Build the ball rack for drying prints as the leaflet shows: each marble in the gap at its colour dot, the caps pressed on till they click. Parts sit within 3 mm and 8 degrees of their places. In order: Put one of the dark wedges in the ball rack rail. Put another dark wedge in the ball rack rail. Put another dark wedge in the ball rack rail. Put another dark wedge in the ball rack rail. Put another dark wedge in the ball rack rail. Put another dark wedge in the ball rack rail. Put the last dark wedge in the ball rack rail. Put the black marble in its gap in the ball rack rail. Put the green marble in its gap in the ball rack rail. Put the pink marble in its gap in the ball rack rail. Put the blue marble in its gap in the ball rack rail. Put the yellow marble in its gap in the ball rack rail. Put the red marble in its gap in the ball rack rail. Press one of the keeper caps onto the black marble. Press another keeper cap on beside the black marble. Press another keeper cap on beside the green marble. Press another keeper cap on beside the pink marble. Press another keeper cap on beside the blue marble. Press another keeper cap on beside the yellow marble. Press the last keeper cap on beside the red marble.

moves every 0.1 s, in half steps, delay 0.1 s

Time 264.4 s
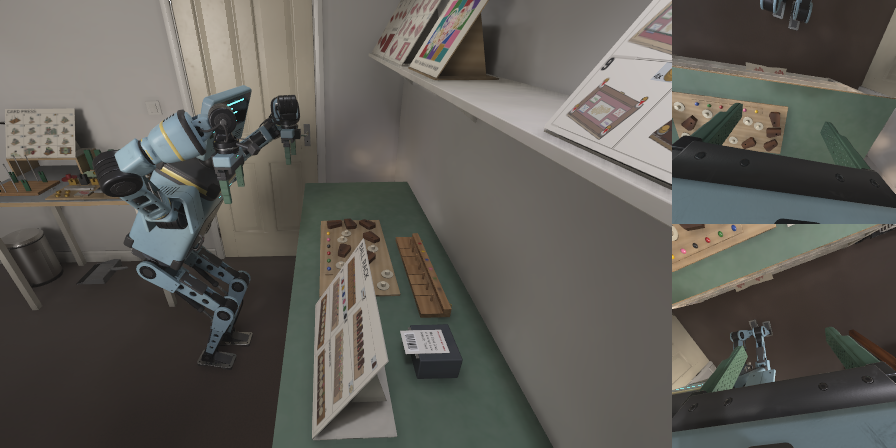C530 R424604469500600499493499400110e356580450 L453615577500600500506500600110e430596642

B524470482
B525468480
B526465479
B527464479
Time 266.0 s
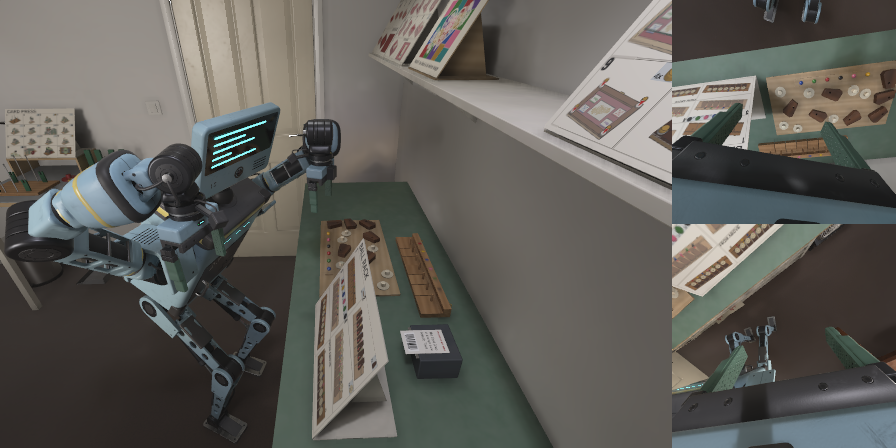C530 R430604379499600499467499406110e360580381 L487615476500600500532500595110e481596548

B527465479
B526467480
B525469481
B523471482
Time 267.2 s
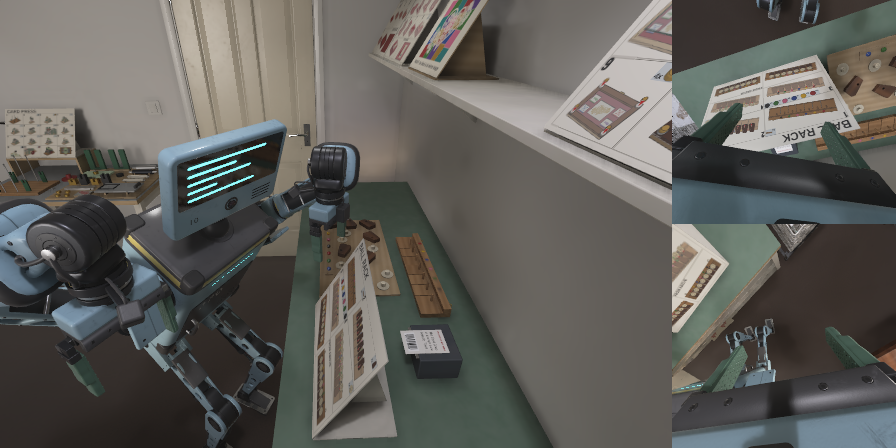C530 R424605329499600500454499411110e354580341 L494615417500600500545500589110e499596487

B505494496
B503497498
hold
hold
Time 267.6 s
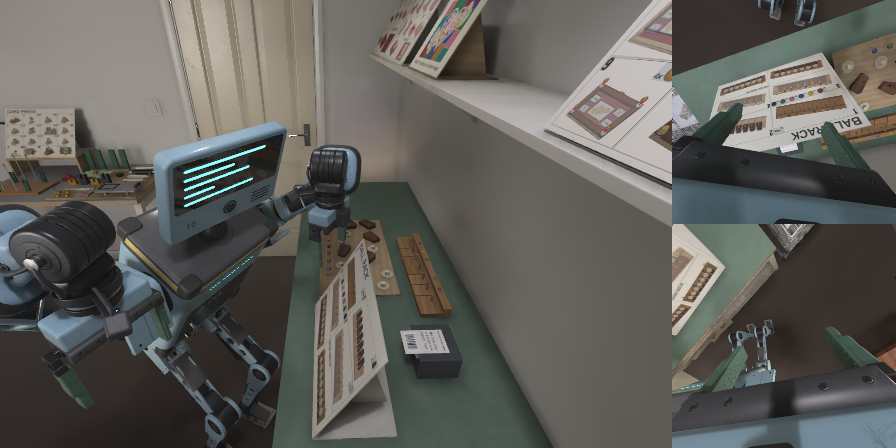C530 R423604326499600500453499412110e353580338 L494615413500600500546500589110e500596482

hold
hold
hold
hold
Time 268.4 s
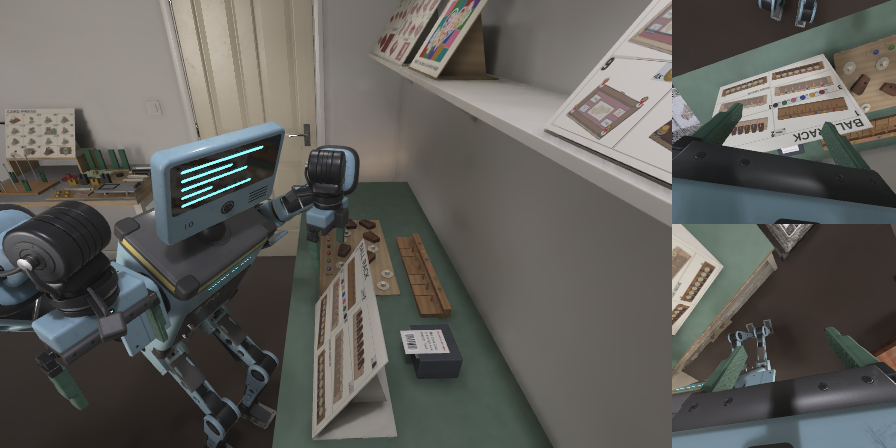C530 R421604325499600499453499412110e352580336 L492615412500600500546500589110e498596481

hold
hold
hold
hold
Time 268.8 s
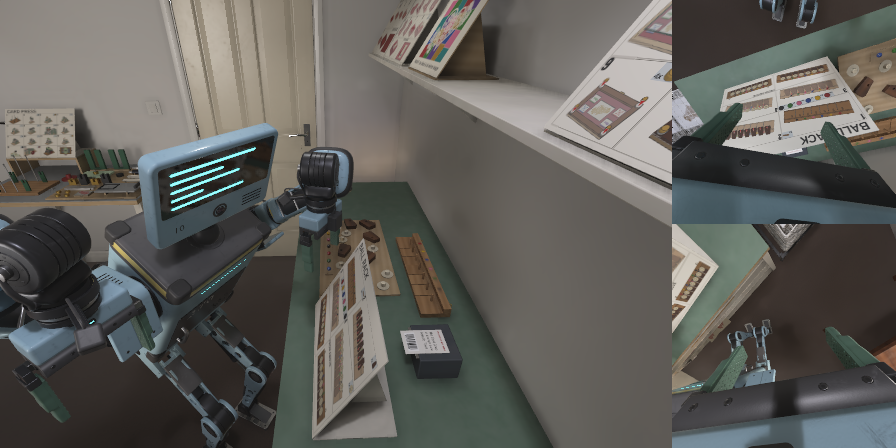C530 R419604322499600500453499412110e349580333 L490615410500600500546500589110e496596478

hold
hold
hold
hold
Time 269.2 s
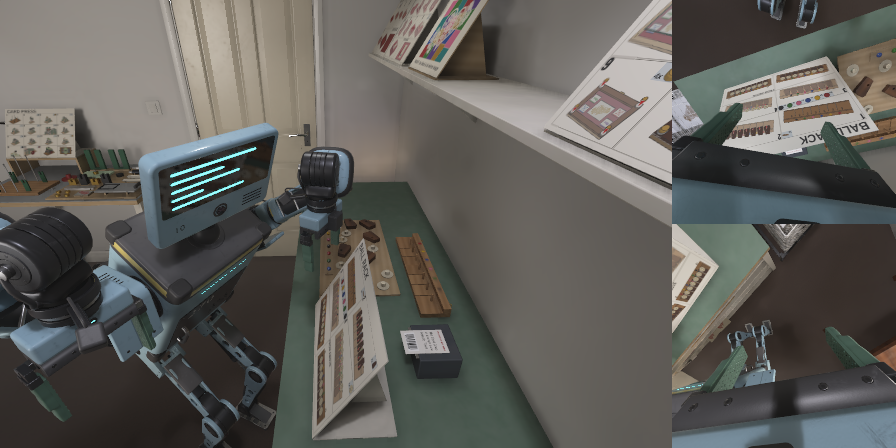C530 R419604322499600500453499412110e349580334 L489615409500600500546500589110e496596478

E508502
E529507
E560513
E593521
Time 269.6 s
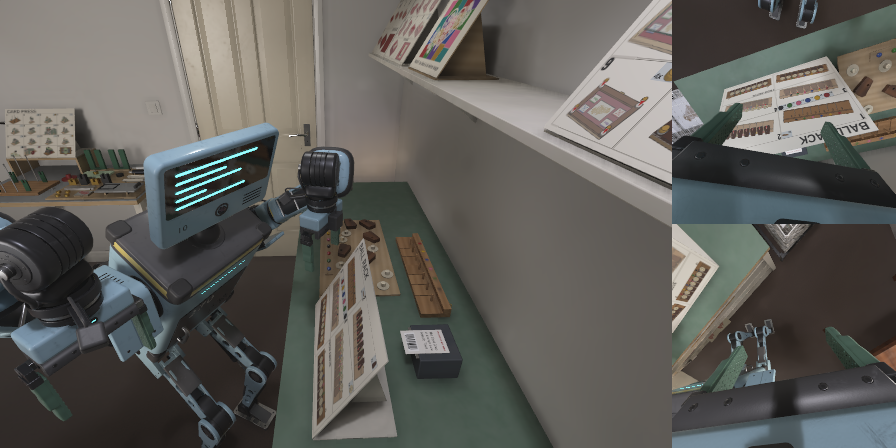C530 R419604322499600500453499412110e349580334 L489615409500600500546500589110e496596478

E621527
E641531
E650533
E649533
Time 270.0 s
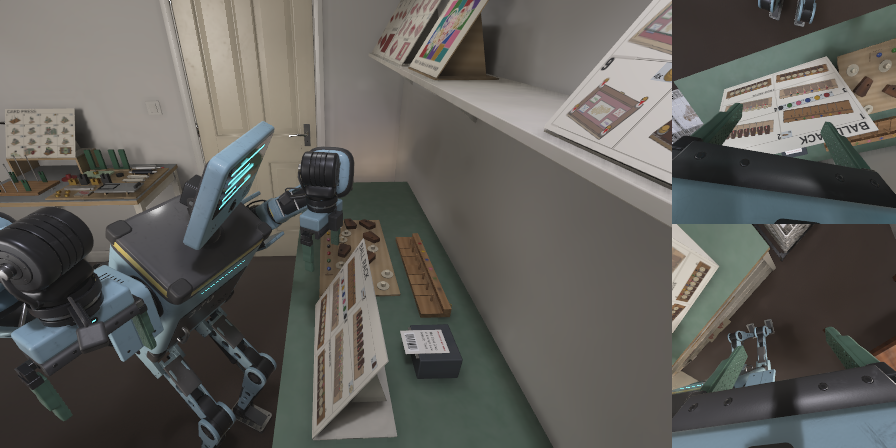C530 R419604322499600500453499412110e349580334 L489615410500600500546500589110e496596478

E638531
E617526
E586519
E551512
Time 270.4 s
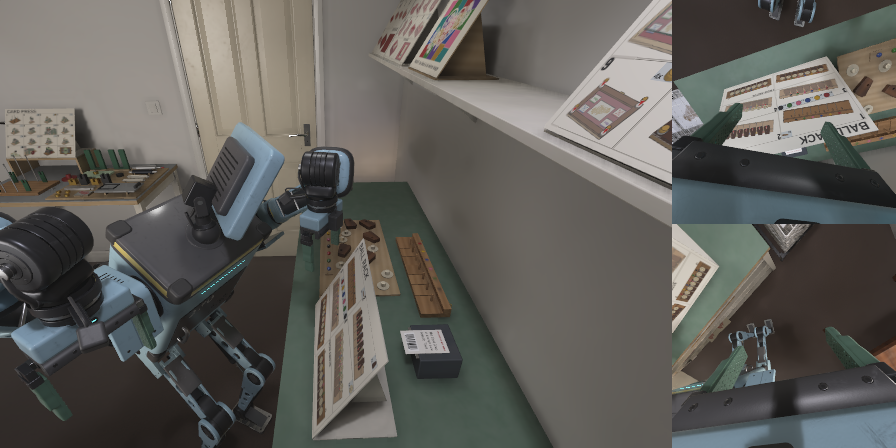C530 R419604322499600500453499412110e349580334 L489615410500600500546500589110e496596478

hold
hold
hold
hold
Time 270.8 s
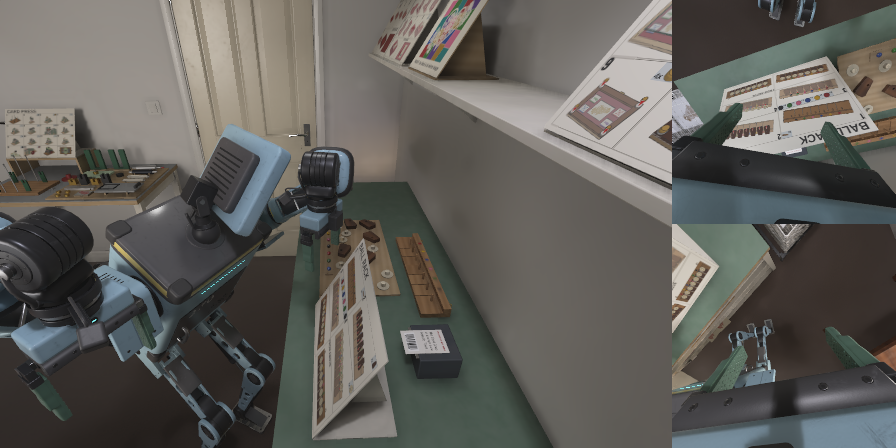C530 R419604322499600500453499412110e349580334 L489615410500600500546500589110e496596478

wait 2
L508500509500498500460
L520502523498494499460
L538502545498486496460
L555504566496480495471
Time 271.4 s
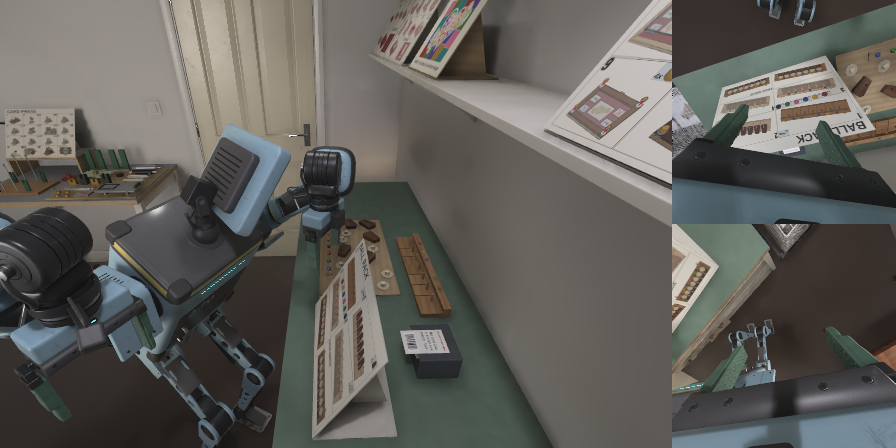C530 R419604322499600500453499412110e349580334 L492615412501600499544500590087e497597480

L572504584495476494500e518512590
L580504595493472492500e513512601
L581506601493470492500e508518600
L580510605495470494500e504524596
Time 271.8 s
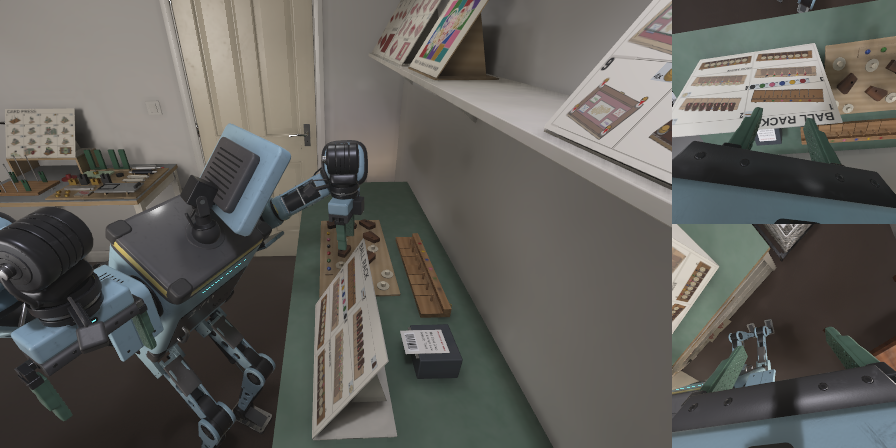C530 R419604322499600500453499412110e349579334 L506615429506600496528502596058e501599498

L573514608496468492500e498526594
L565518612498466493500e493530593
L556524617498464496500e486530593
L548530618498462499500e480532591
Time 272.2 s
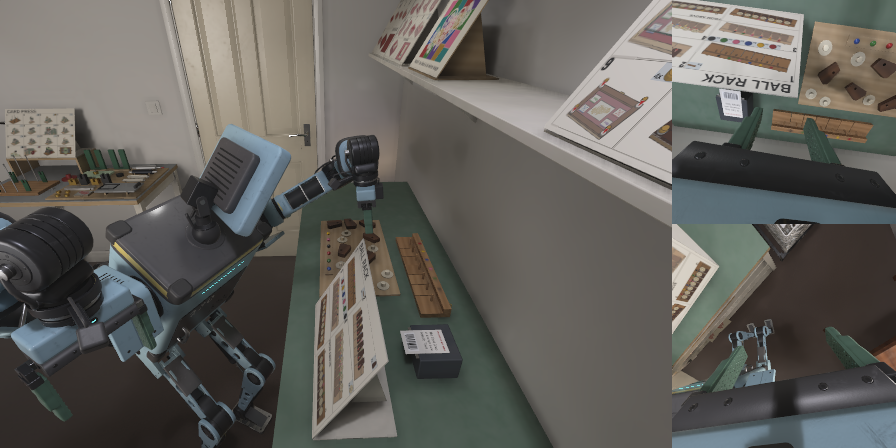C530 R419604322499600500453499412110e349580334 L522619452512599494504505600058e500605520

L539538619500460500500e475536587
L530546617502460501500e471538584
L521560610502458501500e469546579
L514574599502458501500e467554575
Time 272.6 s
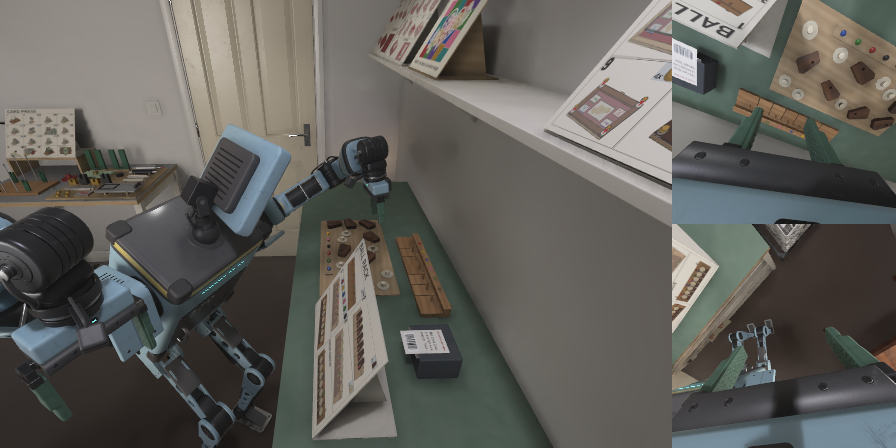C530 R419604322499600500453499412110e349580334 L532628481513599498471506596058e493616544

L503588581499464504500
L494596564499468507500
L486604550498470509500
L481606541498472509500
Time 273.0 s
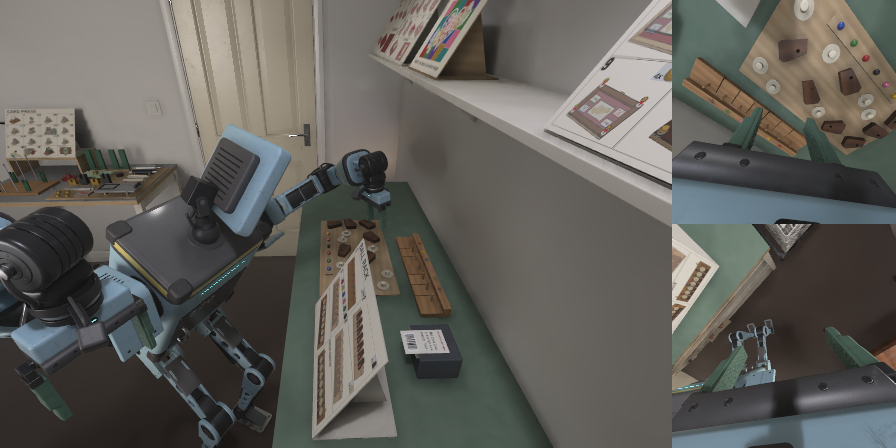C530 R419604322499600500453499412110e349580334 L532648498510600500446505584058e486629557

L479608537499472507500
L477608536499472507500
L478598531499474507500
L482586527498478506500
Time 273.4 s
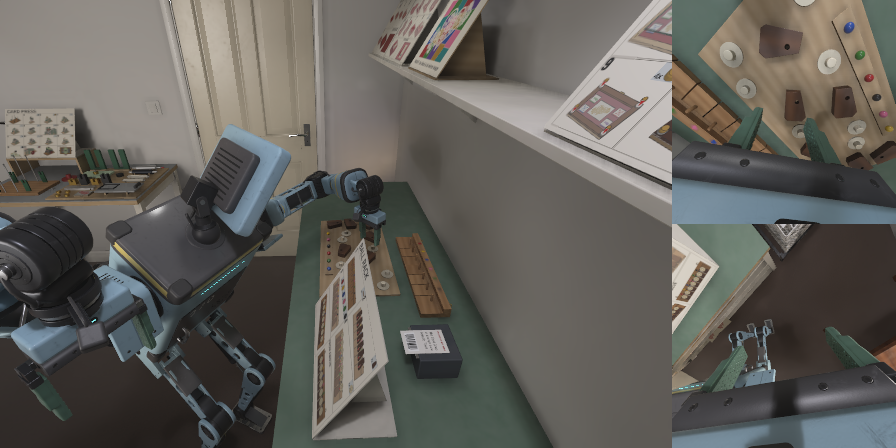C530 R419604322499600500453499412110e349580334 L528672506503600501429502571058e478638565

L487564520499484504500
L493536512500490503500
L496516505499496502500
hold
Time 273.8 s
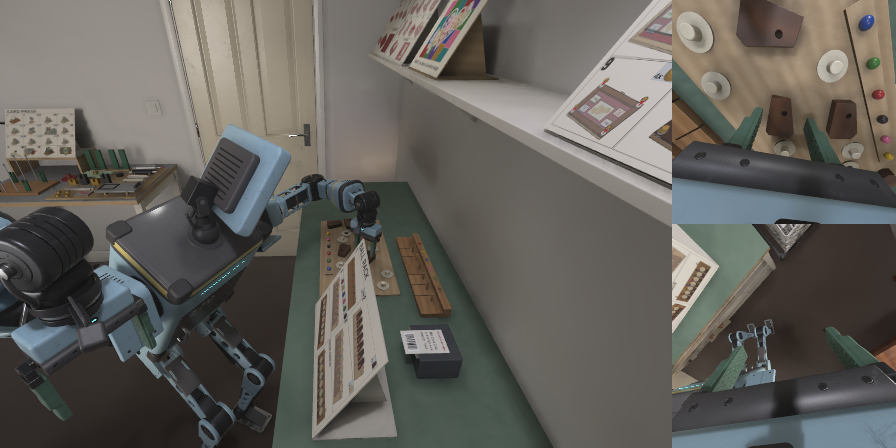C530 R419604322499600500453499412110e349580334 L525684509500600500422500563058e474640567

L500500500
hold
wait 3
L503508500
L504520498
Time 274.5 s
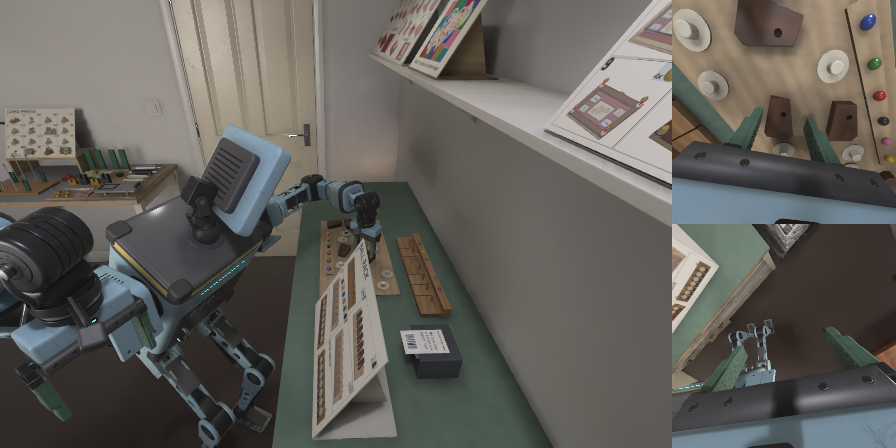C530 R419604322499600500453499412110e349580334 L525684510500600500422500563058e474640567

L505532496502498501500
L505540496
L504536498
L502524501
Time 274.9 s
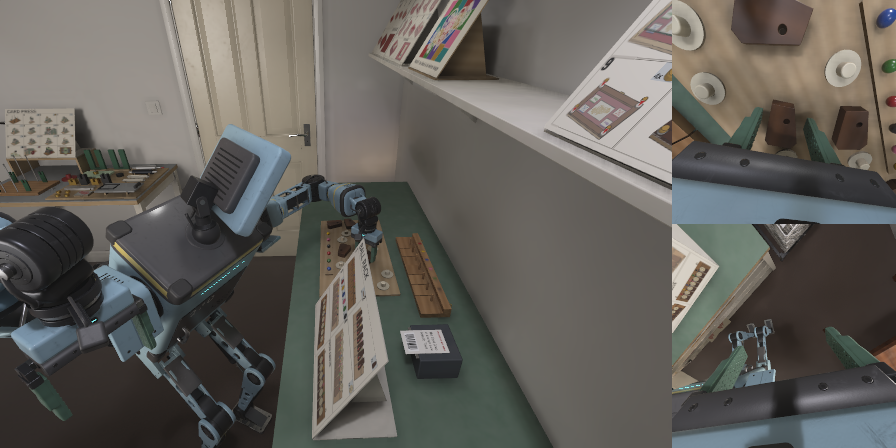C530 R419604322499600500453499412110e349580334 L526691509500600501422499562058e475641567

L500512500
L500504500
hold
L500500500500500500460
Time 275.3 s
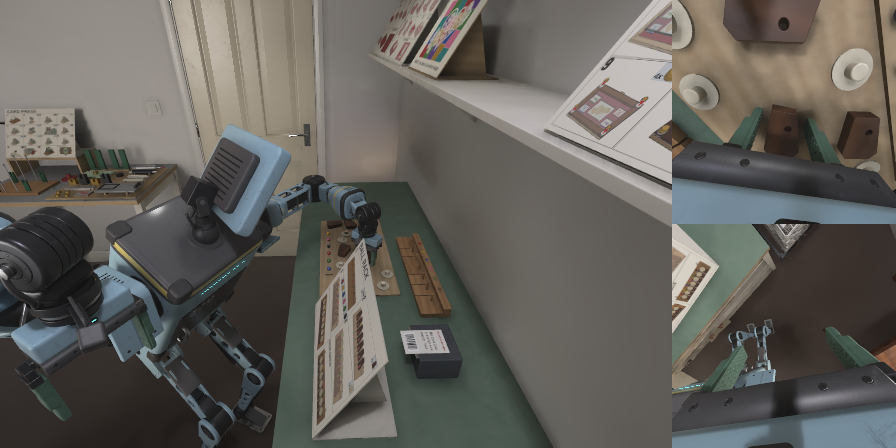C530 R419604322499600500453499412110e349580334 L527694509500600500422499562058e475641567

L500500500500500500460
L500500500500500500460
L500500500500500500460
hold
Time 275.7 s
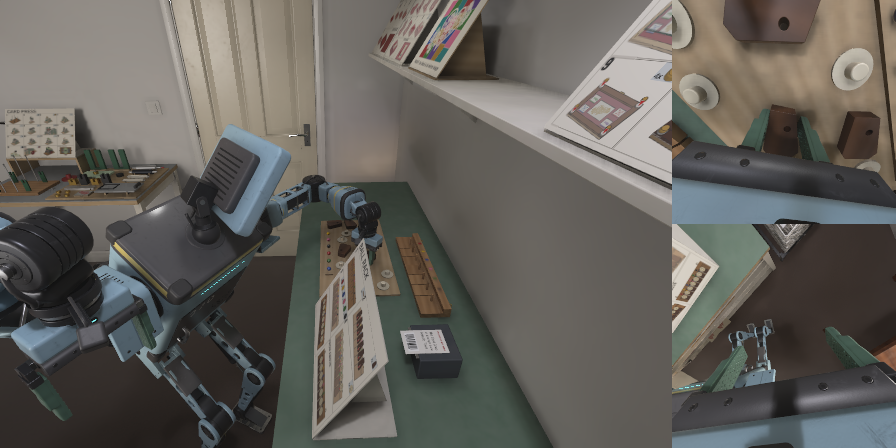C530 R419604322499600500453499412110e349580334 L527694509500600500422499562039e475641567

hold
L500486500
L500472500
L502456497
L505448494500498500500
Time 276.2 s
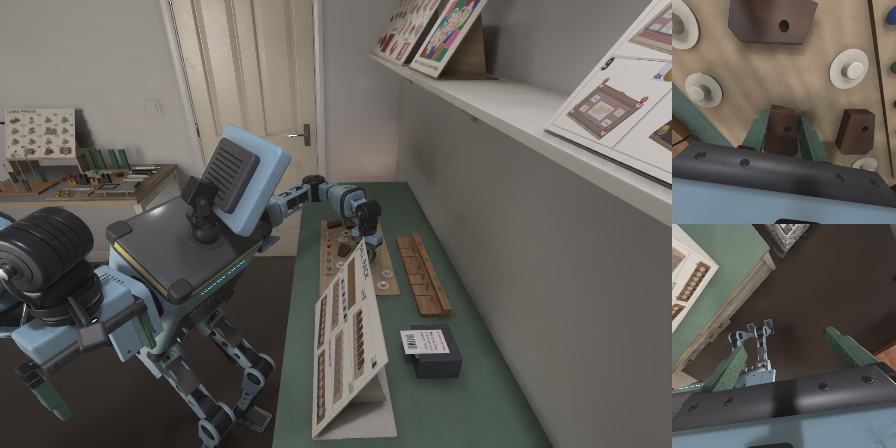C530 R419604322499600500453499412110e349580334 L527691509500600500422500562039e475641567

L513452487500486500500
L523464477500470500500e527482478
Re498498499 L538468458500450500500e543472465
L551468444498438499500e554468450
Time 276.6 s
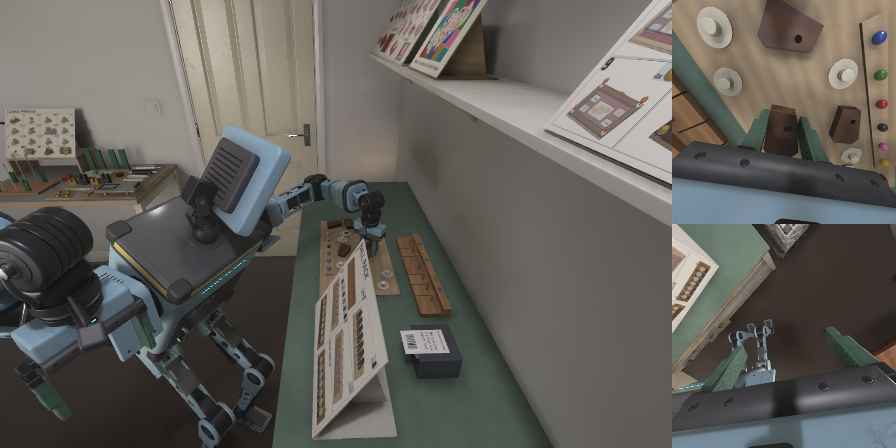C530 R419604322499600500453499412110e349579334 L529681506500600500415500553039e479638564

L552476446500446497500e549470450
L544486453500458497500e539476457
L535492461498458499500e531484463
L531494466500452500500e527488465
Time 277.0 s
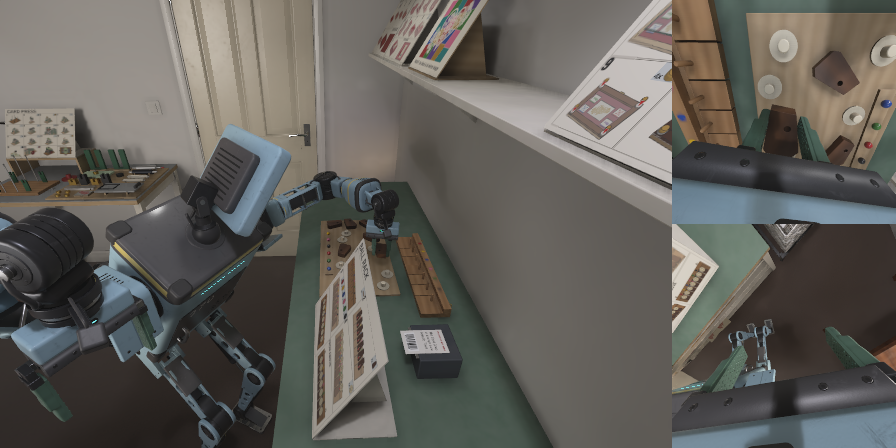C530 R419604322499600500453499412110e349580334 L540676495500600500401500516039e489632553

L540496458500440500500
L550496445501426498500
L557498436501420498500
L560502435500418497500
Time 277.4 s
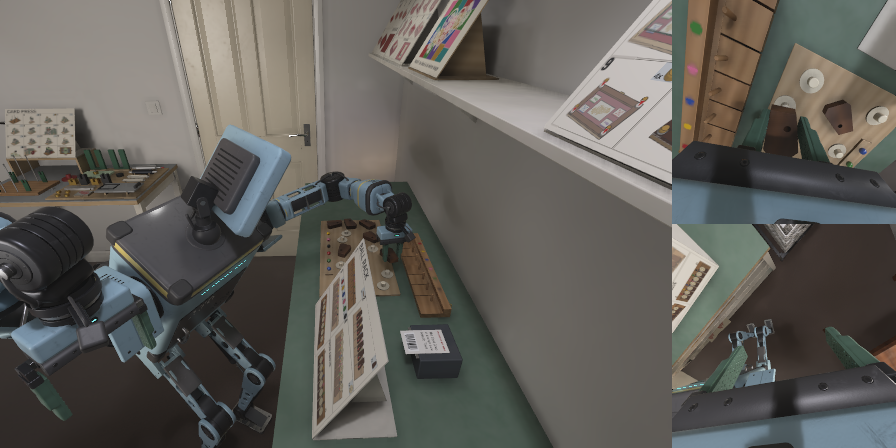C530 R419604322499600500453499412110e349580334 L550675484500600500407500463039e500628538

L557504440500420497500
L549504447501424498500
L538504458500440500500
L530504468498456499500
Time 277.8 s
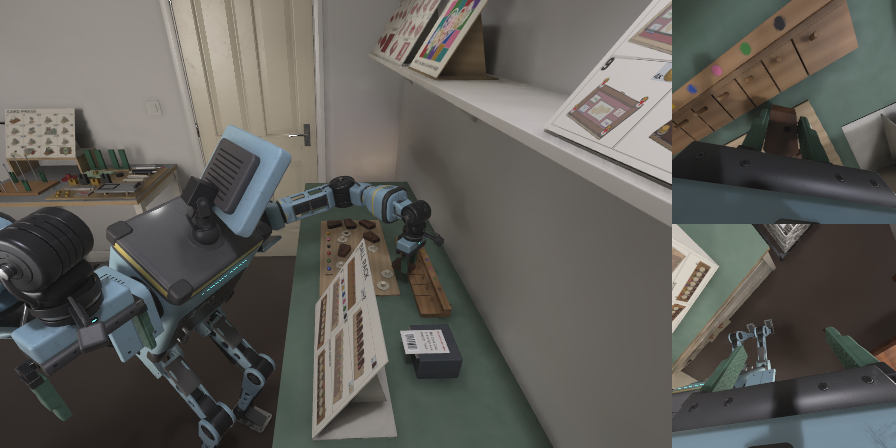C530 R419604322499600500453499412110e349580334 L561675472500600500438500421039e505627526

L537506463500458497500e516496444
L545510452501454498500e517494419
L550518445502446501500
L549520447500440500500
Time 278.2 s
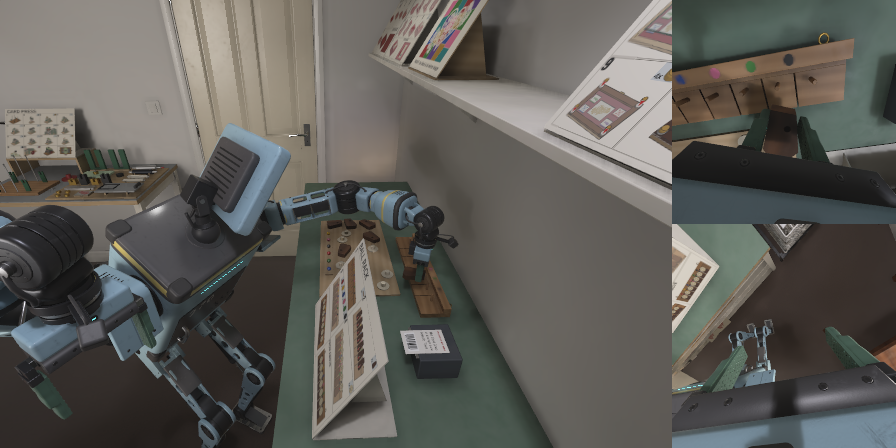C530 R419605322499600500453499412110e349580334 L571677462500600500474500403039e510627506

L536514460501454498500
L521510476501472498500
L510506490501486498500
hold
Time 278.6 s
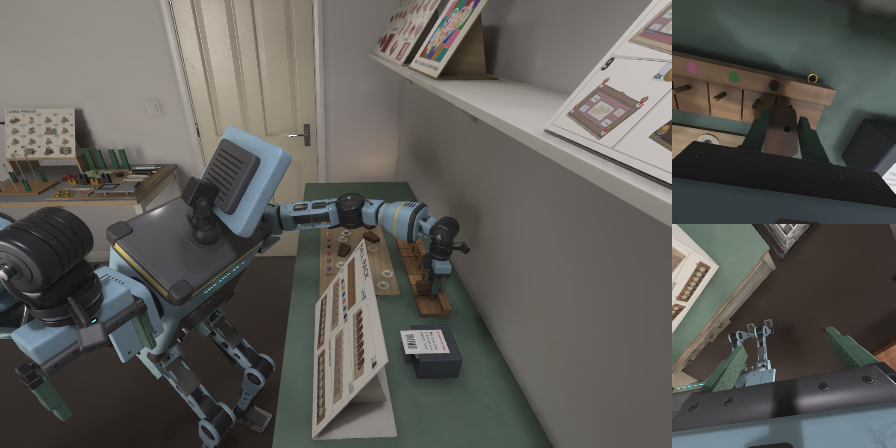C530 R419604322499600500453499412110e349580334 L577680455500600500503500400039e511630494

L500500500
hold
L500498500
hold
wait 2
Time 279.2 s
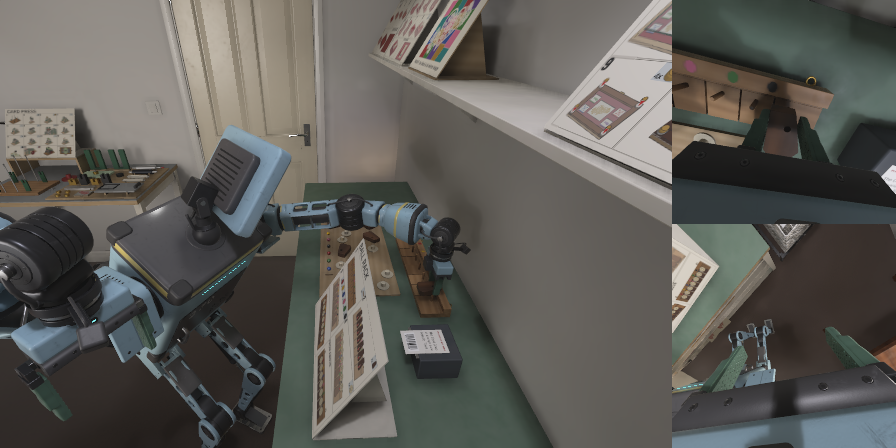C530 R419604322499600500453499412110e349580334 L578680454500600501504501400039e511630493

L501502498
L501508498499500502500
L502512497
L504512498
L501510498498500499500
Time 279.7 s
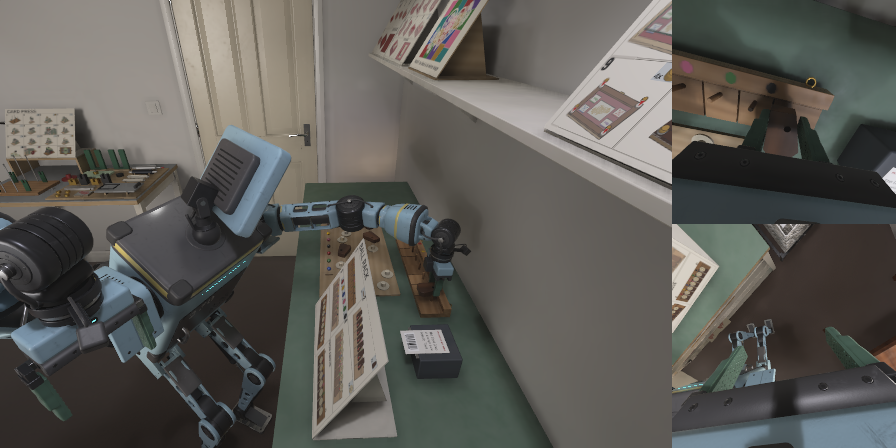C530 R419604322499600500453499412110e349580334 L578681454500600500505500400039e511631492

L500510500
L502510501
L500512500
L500512500
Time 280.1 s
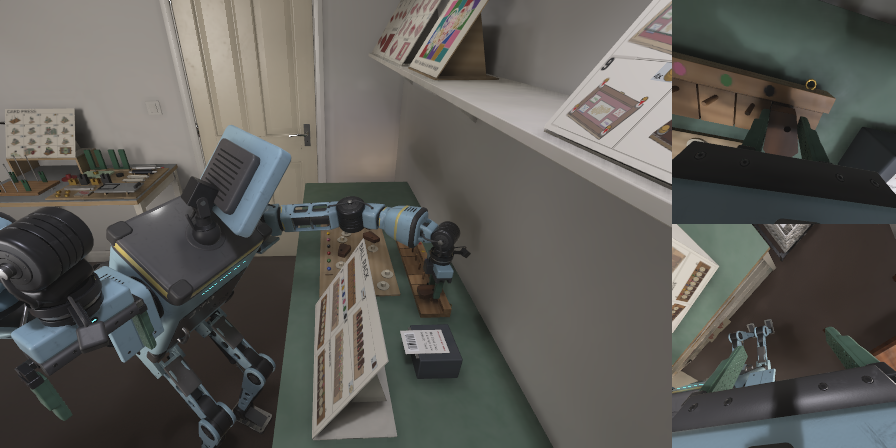C530 R419604322499600500453499412110e349580334 L578683454500600499505499400039e511632492

L502514501
L500512500
L500512500
L502512501
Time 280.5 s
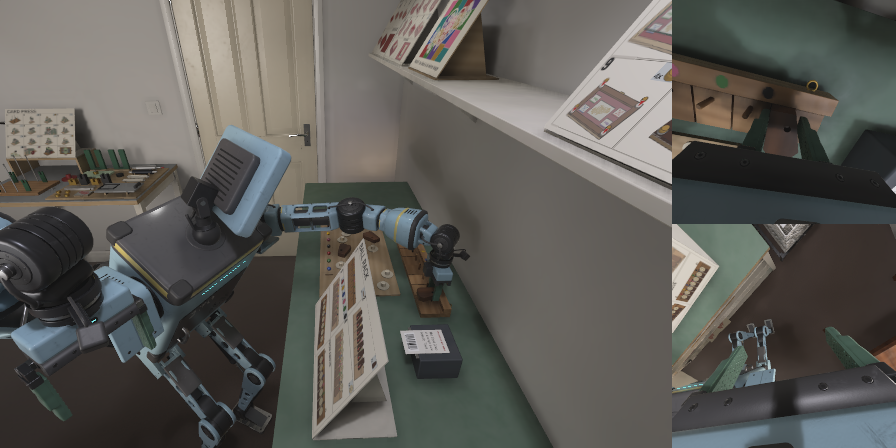C530 R419604322499600500453499412110e349580334 L578686454500600499504499400039e511633493

L502512501
L500512500
L500512500
L500510500
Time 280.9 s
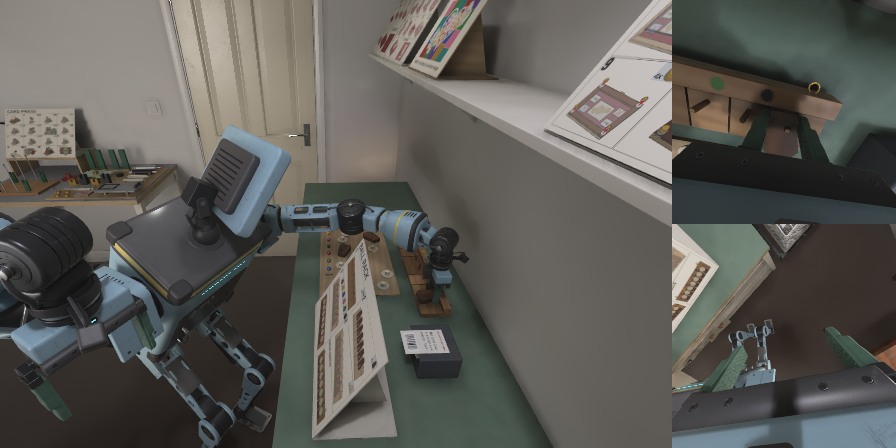C530 R419604322499600500453499412110e349580334 L578689454500600499504499400039e511634493

L500508500
hold
hold
L500502500500500500510
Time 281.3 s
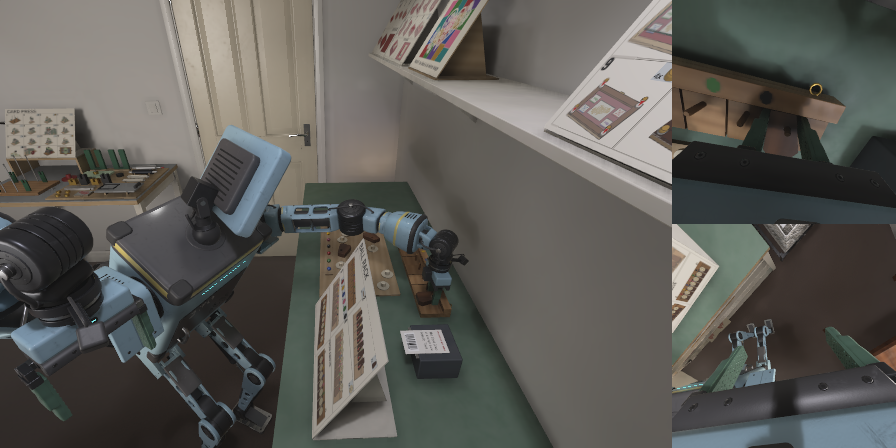C530 R419604322499600500453499412110e349580334 L578690454500600499505499400039e511635493

L500502500500500500508
hold
hold
L500498500
L500490500
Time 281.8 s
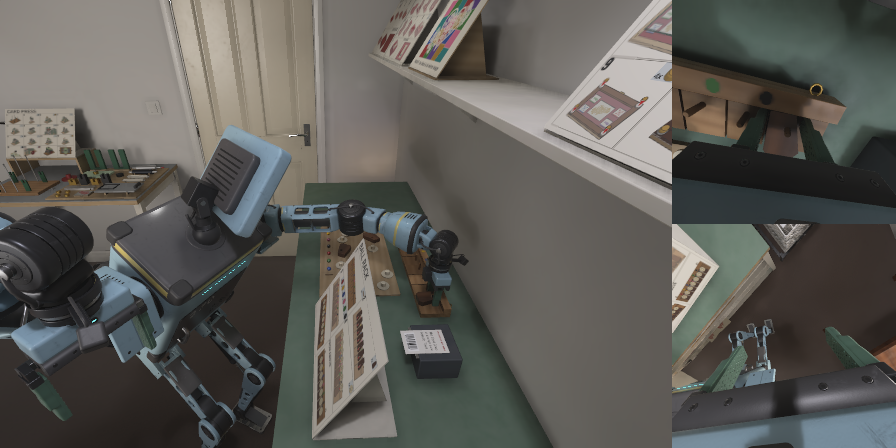C530 R419604322499600500453499412110e349580334 L578691454500600499505499400047e511635493

L500478500
L497456500
L493438502
L477446513502508501500
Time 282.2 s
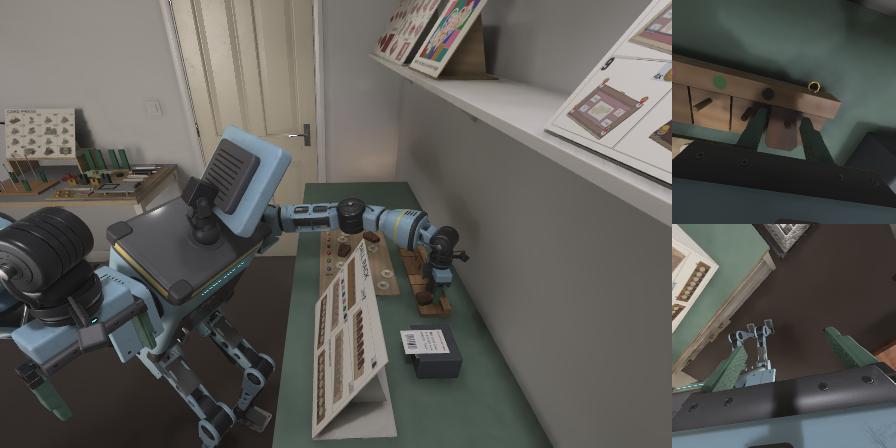C530 R419604322499600500453499412110e349580334 L578685454500600499505499400047e511633493

L457466522502518501500
L444480530500522500500
L432486536500524500500
L421490540500528500500
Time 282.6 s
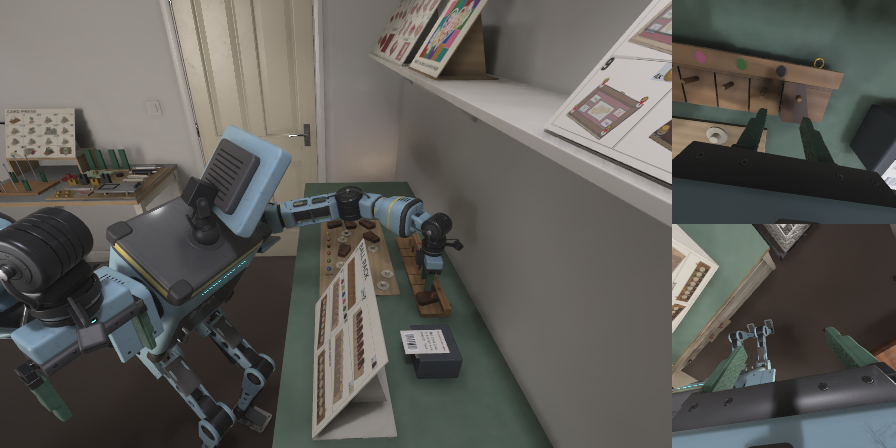C530 R419604322499600500453499412110e349580334 L568677459500600500492500400047e509626513

L412494545500532500500
L400496551500538500500e464496601
L391500555499544502511
L391504555499546502500
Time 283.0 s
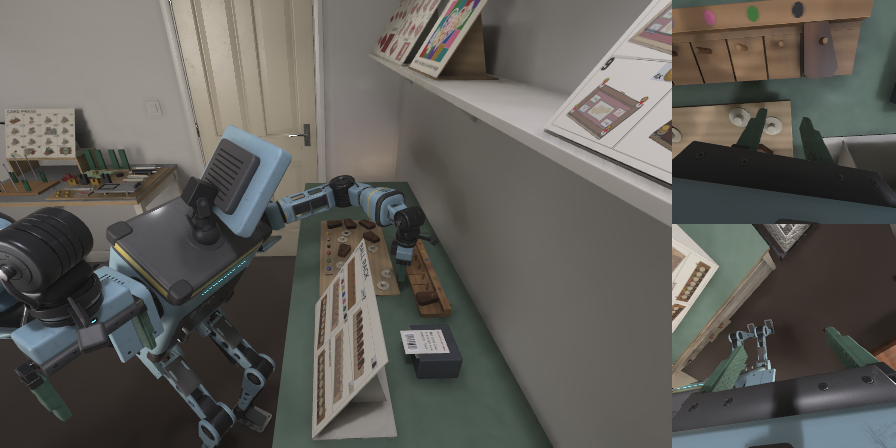C530 R419604322499600500453499412110e349580334 L550676468501600501470501405047e504626530

L394514555500542503500
L400526551500536503500
L412534545500530503500
L426540536502526501500e460524552
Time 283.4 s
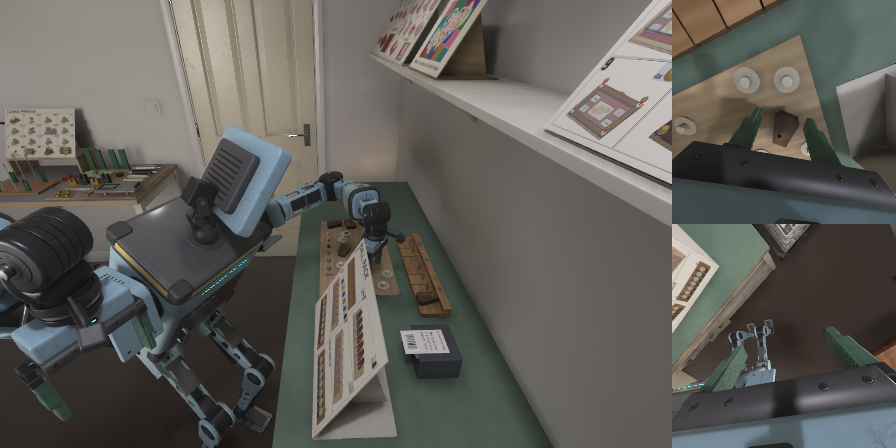C530 R419604322499600500453499412110e349580334 L525680481501600500440500420058e491632552

L444538527502520501500e468518538
L464528517500514503500e477508523
L481514511e487504513
L493504502500502500500e496504505
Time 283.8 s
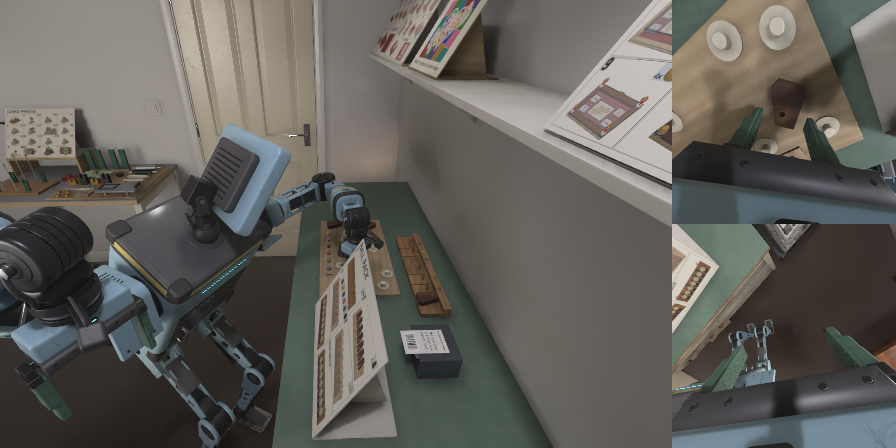C530 R419604322499600500453499412110e349580333 L515686486500600501430501428058e486635558

hold
hold
hold
hold
hold
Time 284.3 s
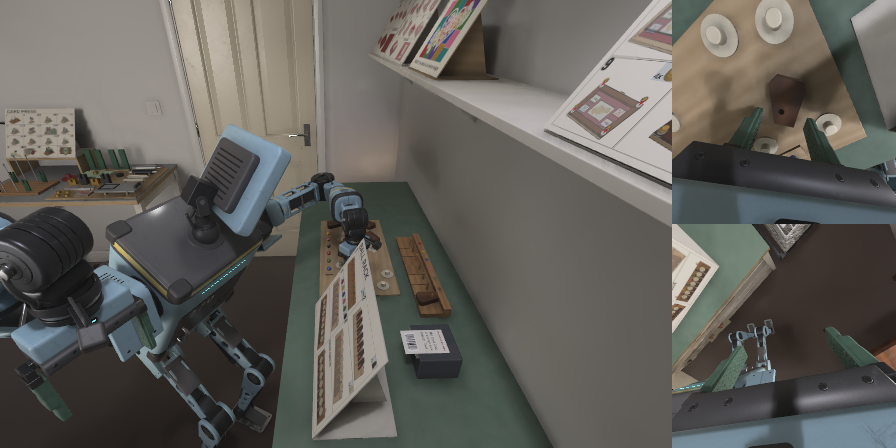C530 R419604322499600500453499412110e349580334 L514687486500600501430501429058e485635558

hold
L499506502499502502500
L498514503
L500522503
L499528502500502500500
L500526500
